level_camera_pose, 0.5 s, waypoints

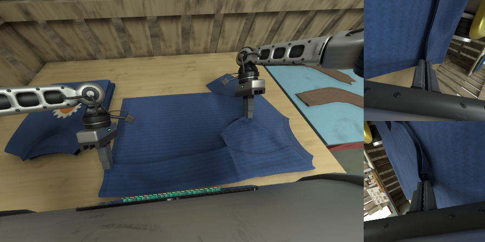R 254 377 269, 8 64 -76, -7 77 64, 2. L -226 382 89, 8 71 -70, 8 -70 -71, 2. Base. Head -6 57. Camera 1211, 0 84 54, 100 0 0
R564594317508564424493577564002 L444596272508571430508430429002 B500500500 E500500

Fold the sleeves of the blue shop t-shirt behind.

R564588313508565425493576565000 L444593272508571430508429430000 E500499
